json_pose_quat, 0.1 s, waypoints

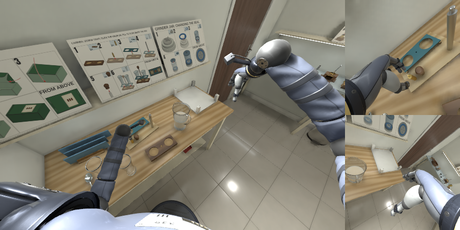R 612 -170 461, 0 0 -100, 100 0 0, 96, tips 15 -12 123, 21 106 124, 4 106 125, -13 107 122, -28 104 102. L 477 384 110, 1 0 -100, -68 -74 0, 35, tips 15 -22 125, 24 -72 125, 6 -72 125, -10 -40 66, -22 -39 60. Base. Head 11 48. Camera 128 16 779, 66 13 -74, 20 -98 0
{"right": {"position": [0.612, -0.170, 0.461], "rotation": [0.000, -0.707, -0.707, 0.000], "gripper": 0.096, "thumb": [0.015, -0.012, 0.123], "index": [0.021, 0.106, 0.124], "middle": [0.004, 0.106, 0.125], "ring": [-0.013, 0.107, 0.122], "little": [-0.028, 0.104, 0.102]}, "left": {"position": [0.477, 0.384, 0.110], "rotation": [0.001, 0.932, -0.362, 0.004], "gripper": 0.035, "thumb": [0.015, -0.022, 0.125], "index": [0.024, -0.072, 0.125], "middle": [0.006, -0.072, 0.125], "ring": [-0.010, -0.040, 0.066], "little": [-0.022, -0.039, 0.060]}, "base": [0.000, 0.000, 0.000], "head": [0.200, 0.834]}

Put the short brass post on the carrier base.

{"left": {"position": [0.476, 0.386, 0.102], "rotation": [-0.001, 0.936, -0.352, 0.002], "thumb": [0.015, -0.022, 0.124], "little": [-0.021, -0.039, 0.060]}, "base": [-0.001, 0.000, 0.000]}
